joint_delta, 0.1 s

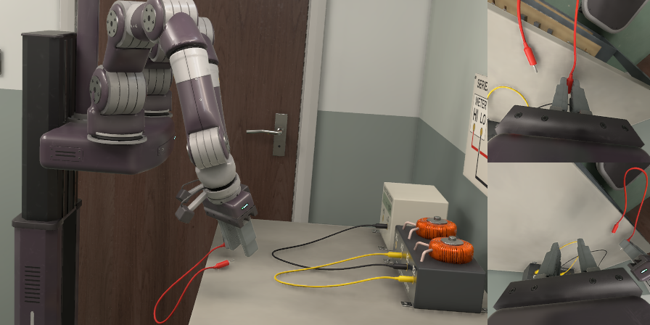R joints 54 25 46 79 40 44 -133, 363 -432 111, 30 35 -89, -73 68 2, 34. L joints -61 54 14 85 -30 27 104, 324 -187 38, 23 6 -97, -27 96 0, 11. Torso joints 820. Base. Camera 422 -1832 560, -5 98 -20, 100 6 6

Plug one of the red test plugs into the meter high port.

R494485510514503483498500 L544473526528449474517489 B500500500
